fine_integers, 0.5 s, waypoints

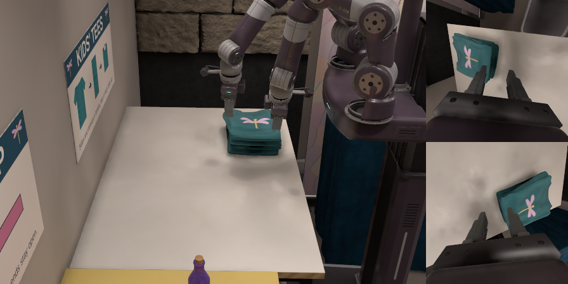R 452 -67 215, -1 -26 -97, -8 -96 26, 45. L 297 -17 205, 0 -50 -87, 0 87 -50, 45. Base. Camera 416 1510 967, 5 -87 -49, -100 -7 2
45192,-6748,21547,28738,-1208,85,4493,29738,-1703,20536,30,-30356,8078,4501,0,0,0

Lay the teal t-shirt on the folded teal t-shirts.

44228,-7314,23547,28991,-2500,134,6712,31467,2421,21536,6,-30713,6692,6701,8,46,3
